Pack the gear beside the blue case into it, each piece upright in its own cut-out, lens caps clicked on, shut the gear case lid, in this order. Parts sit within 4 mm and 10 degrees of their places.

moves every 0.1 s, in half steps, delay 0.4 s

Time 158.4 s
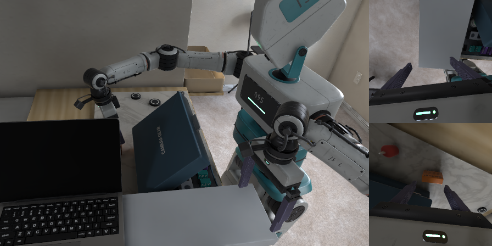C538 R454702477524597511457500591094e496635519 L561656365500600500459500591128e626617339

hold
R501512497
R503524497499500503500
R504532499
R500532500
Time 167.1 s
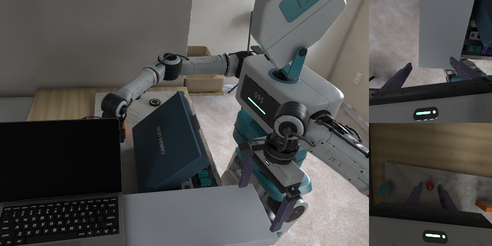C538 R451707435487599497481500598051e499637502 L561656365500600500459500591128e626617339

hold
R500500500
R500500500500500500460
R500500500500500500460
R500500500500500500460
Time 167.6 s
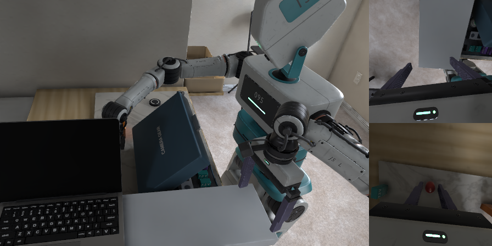C538 R451713435487599497481500598051e499639501 L561656365500600500459500591128e626617339

hold
R500500500500500500467
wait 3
R501482502
R500464506e498472507
R502448523500506500500e493464528
R503442544500514500500
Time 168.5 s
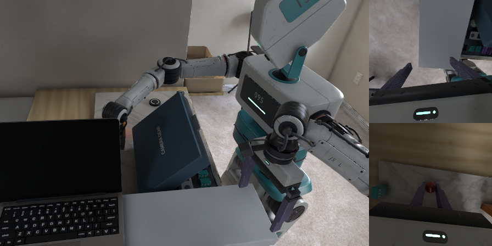C538 R451713435487599497481500598033e499639501 L561656365500600500459500591128e626617339

R505446566500522500500
R508454585502530499500
R507464593501532497500
R508476597501534497500
R510484601502534499500
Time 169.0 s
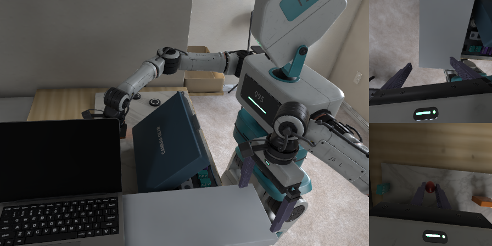C538 R452701442486599498488500599033e497632508 L561656365500600500459500591128e626616339

R510488601500532500500
R512492600499528498500
R516496601501522497500
R522500599502514499500
R528506594
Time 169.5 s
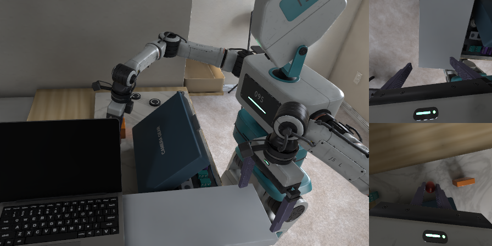C538 R454693471485599503522501598033e497627537 L561656365500600500459500591128e626616339

R542518585
R552530572e539510571
R554540553
R551544534
R543544523
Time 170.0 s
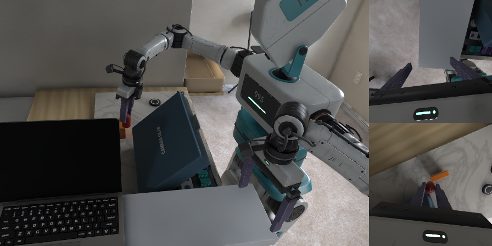C538 R462694497486599504533501595033e506629562 L561656365500600500459500591128e626616339

R532542516
R518534508
R508524504
R503512501
R500504500
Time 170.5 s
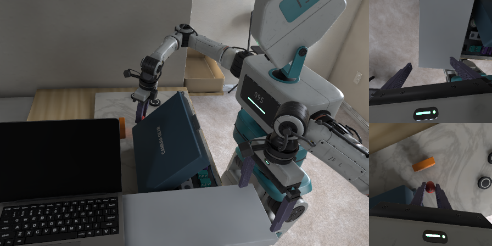C538 R474705507486599505532500595033e512632572 L561655365500600500459500591128e626617339

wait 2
R498502501
R497504499
R497506499
R498510501
R500512500
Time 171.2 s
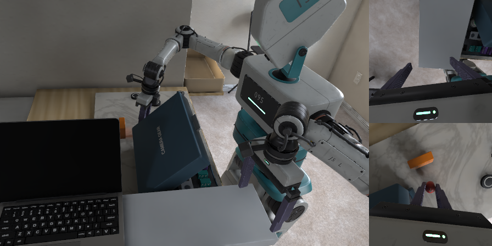C538 R475709508487599505533500595033e513634573 L561656365500600500459500591128e626617339

R500510500
R500510500
R500508500499498498500
hold
R502502499500500500500
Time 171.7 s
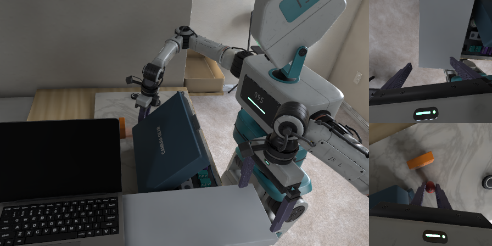C538 R475712508486599505533500595033e513635573 L561656365500600500459500591128e626617339

hold
hold
R502502499500500500510
hold
hold
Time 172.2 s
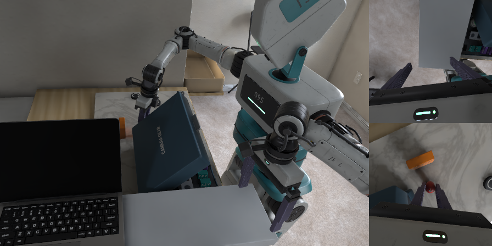C538 R475713508487599505532500595033e513635573 L561656365500600500459500591128e626617339

R500502500499500498500
hold
R500500500
hold
hold
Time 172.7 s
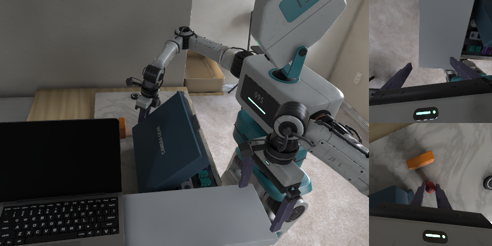C538 R475713508487599505532500595043e513635573 L561656365500600500459500591128e626617339

hold
Re498480494
Re498468494
Re497464491
R500500500e500462494
Re498464490
Re498466488
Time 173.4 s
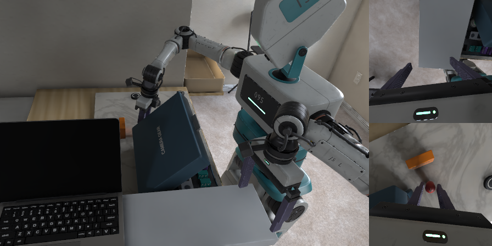C538 R475713508487599505532500595043e513632572 L561655365500600500459500591128e626617339

Re499460485
Re500456483
Re499458479
Re501456478
hold
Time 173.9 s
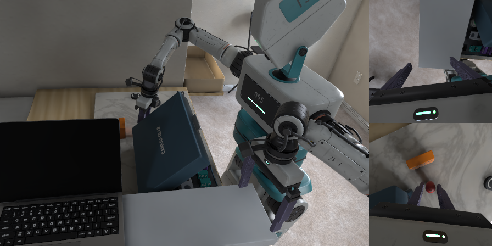C538 R475713508487599505532500595043e512624570 L561655365500600500459500591128e626617339

hold
hold
R501482502
R500460500e508508516
R500436496e511516524
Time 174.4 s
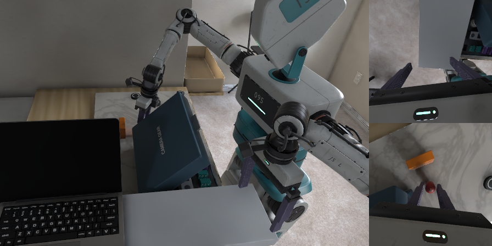C538 R475713508487599505532500595043e513613566 L562656365500600500459500591128e626617339

R498420490499502498500e506516517
R495412474498512494500e493506494
R490414457497524491511e480484465
R486428433495530487500
R480444416495532487500
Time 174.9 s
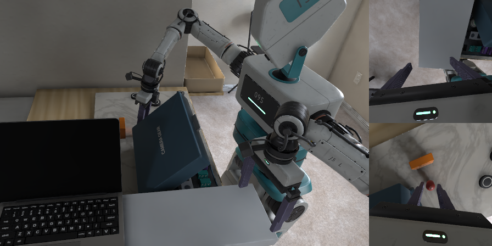C538 R475705507487599504532500595043e514615569 L561655365500600500459500591128e626617339

R477464404493532488500
R477482398491532488500
R478494395490532491500
R480500394490532491500
R484504393488532492500
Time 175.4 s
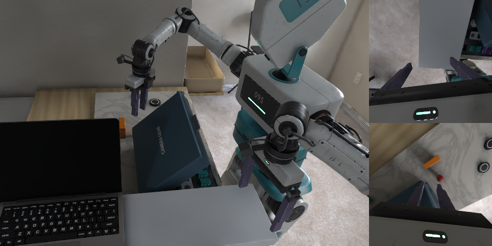C538 R471683490498600502554499584043e507609552 L561656365500600500459500591128e626617339

R489508391489532493500
R494514391487532494500
R498516392487532494500
R501520393487534494500
R505524392485534495500e504516435
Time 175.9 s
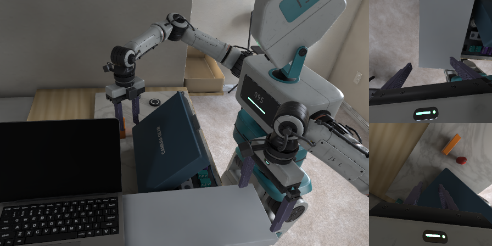C538 R466681464507600493575499566054e501610532 L561656365500600500459500591128e626617339

R508526395486532497500
R511528396486532497500
R511530396484532497500
R511532398485532499500
R510534407487528500500
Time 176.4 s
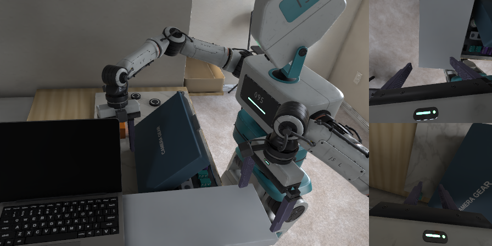C538 R466687431509597478593499536054e500617507 L561656365500600500459500591128e626617339

R508536418489520500500
R506538436494512500500
R504538454
R503532473
R502526489
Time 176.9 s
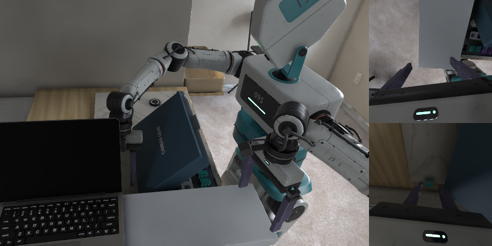C538 R470695405504594465599499510054e503623494 L561656365500600500459500591128e626617339

R499514498
hold
R500500500
hold
hold
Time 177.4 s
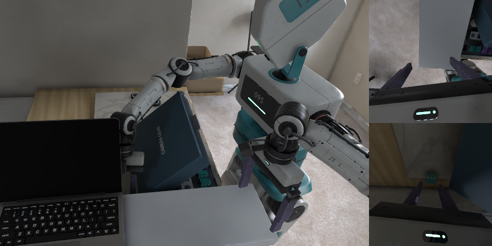C538 R471704394502593463600499505054e507631483 L561656365500600500459500591128e626617339

R498510501500498500500
R498520501498496501500
R499526498
R500528500501498502500
R502522499
R500514500
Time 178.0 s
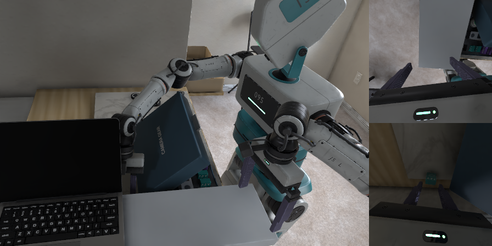C538 R471706394502593463600500506054e507633483 L561656365500600500459500591128e626617339

R498506501
hold
hold
R500500500500500500460
R500500500500500500460
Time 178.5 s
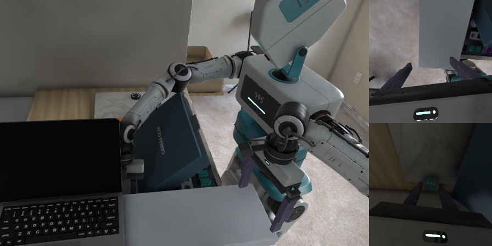C538 R471712394502593463600501507054e507635483 L561656365500600500459500591128e626617339

R500500500500500500460
R500500500500500500460
R500500500500500500490
R500500500500500500490
R500500500500500500490
hold
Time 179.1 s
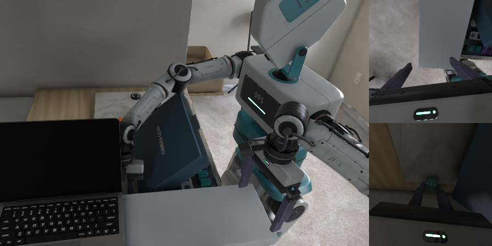C538 R471712394502593463600501507037e507635483 L561656365500600500459500591128e626617339

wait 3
R501482502
R498460507
R496444525500492500500
R493438545499482498500
R490446570499474498500
R488458588499468498500
R487472598501464497500
R486482601502464499500
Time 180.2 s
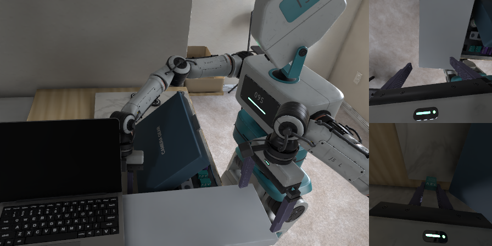C538 R470701400504593463599501514037e504628489 L562656365500600500459500591128e626617339

R485492604500466500500
R486496606500466500500
R486500606502464499500
R485502604502464499500
R482502602502466499500
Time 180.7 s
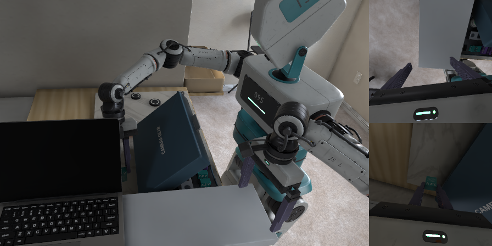C538 R466694423515593465591501542037e499625506 L561656365500600500459500591128e626617339

R483500604502466499500
R484500606500466500500
R485500604500466500500
R485500604502464499500e505496530
R483500604502464499500
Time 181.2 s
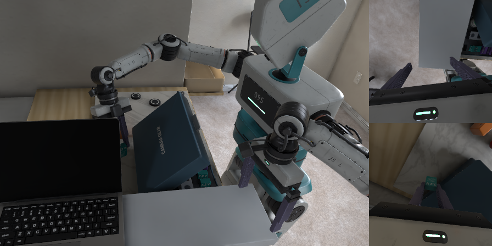C538 R462694452526593473572500569037e496626524 L561656365500600500459500591128e626617339

R481498605500466500500
R484502606500466500500
R484502606500464500500
R481500605502464499500
R481500605502464499500
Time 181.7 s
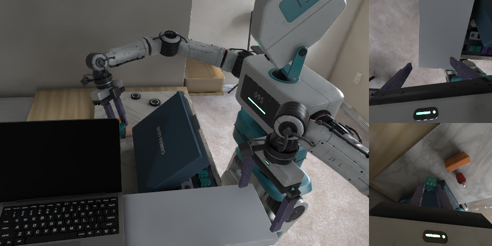C538 R458694481534593482546500589037e497627535 L561656365500600500459500591128e626617339

R481504605501464502500
R481510605501466502500
R482516602500466500500
R483528592500468500500
R486536578502470499500
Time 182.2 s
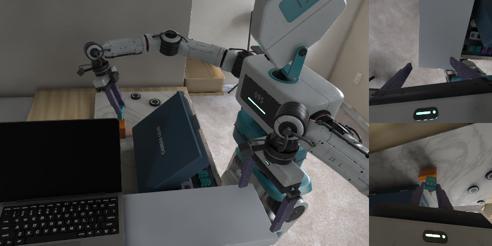C538 R453694511538592494514501599037e498628540 L561656365500600500459500591128e626617339

R489542557503478501500
R492544537501486502500
R496538518
R498528505
R498514501
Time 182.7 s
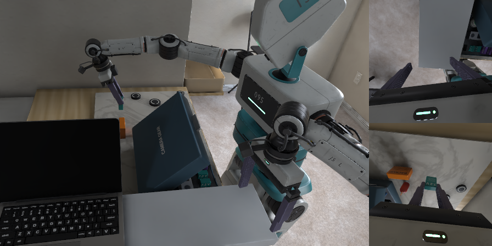C538 R448702537538592506483500599037e497634541 L561656365500600500459500591128e626617339

hold
hold
hold
R499500498
R499504498
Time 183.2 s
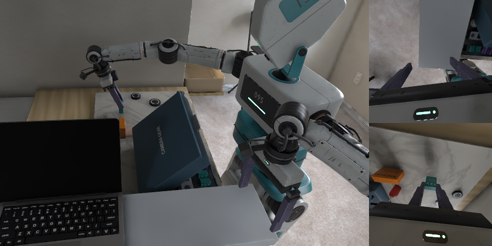C538 R448709540537593507481500598037e497638541 L561656365500600500459500591128e626617339

R499508498
R500510500503500501500
R500510500
R500510500500500500500
R500508500
hold
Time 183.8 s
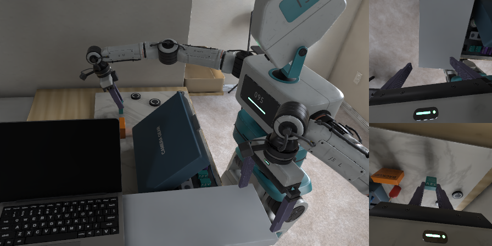C538 R448710539537593507481500598037e497638540 L561656365500600500459500591128e626617339

hold
R500500500500500500510
hold
hold
hold
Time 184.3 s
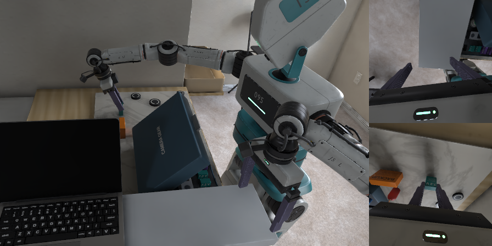C538 R448712540537593508481500598037e497639540 L561656365500600500459500591128e626617339

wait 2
R500480500
R500456500
R502432499
R507414495
R519408482499500503500
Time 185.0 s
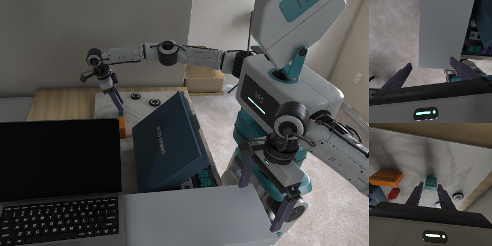C538 R448711539537593508481500598047e497638540 L561656365500600500459500591128e626617339

R532410467498500507540e528436564
R547420453499500509540e534442564
R557432441496500508540
R562444432496500508540
R565450429497500510540
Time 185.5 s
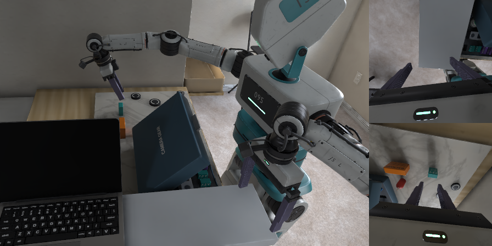C538 R450690537535593507480500598047e501625550 L561656365500600500459500591128e626617339

R567456426497502510534
R568460424496502508500
R570464423496500508500
R570466423496500508500e508474497
R570466423496500508500
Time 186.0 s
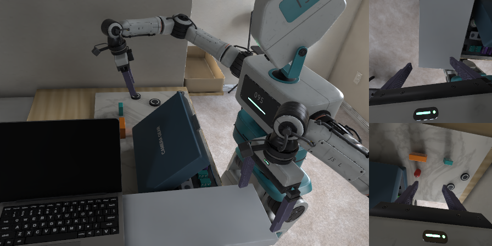C538 R465675522526596506480499598088e508617561 L561656365500600500459500591128e626617339

R570466423496500508500
R570466423496500508500
R570464423496500508500
R570464423495500510500e503458463
R570464425495500510500e505454456
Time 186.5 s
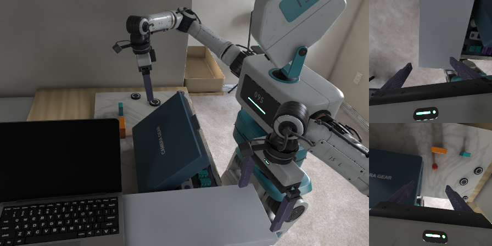C538 R484664501516599504480499598104e511611562 L561655365500600500459500591128e626617339

R570464425496500508500e505454449
R568466426496500508500e508452442
R568466426497500510500
R568468426497500510500
R565478429496500508500
